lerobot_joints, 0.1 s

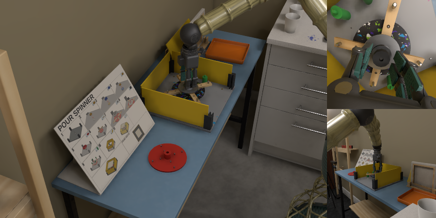R joints 132 20 44 90 -48 -68 5, 800 -79 95, 0 -1 -100, -64 77 -1, 48. Torso joints 460. Base. Camera 331 1327 1173, 30 -71 -64, -92 -38 -1
{"j1.pos": 131.6, "j2.pos": 20.3, "j3.pos": 44.1, "j4.pos": 90.1, "j5.pos": -48.2, "j6.pos": -68.0, "j7.pos": 4.9, "grip.pos": 43, "t1.pos": 459.6, "forward.pos": 0.0, "left.pos": 0.0, "turn_left.pos": 0.0}

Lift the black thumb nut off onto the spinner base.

{"j1.pos": 131.6, "j2.pos": 20.3, "j3.pos": 44.1, "j4.pos": 90.1, "j5.pos": -48.2, "j6.pos": -68.0, "j7.pos": 4.8, "grip.pos": 7, "t1.pos": 459.7, "forward.pos": 0.0, "left.pos": 0.0, "turn_left.pos": 0.0}
